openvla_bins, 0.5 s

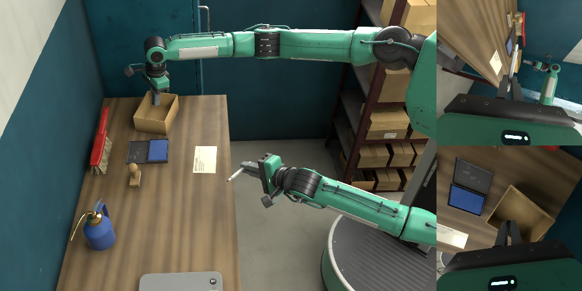R -222 -158 1517, -10 71 69, -55 -62 56, 8. L 81 65 1261, -72 -19 67, -21 -86 -47, 8. Camera 1069, -1 -71 -70

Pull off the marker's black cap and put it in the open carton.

127 125 138 130 128 132 1 128 128 128 128 128 128 0
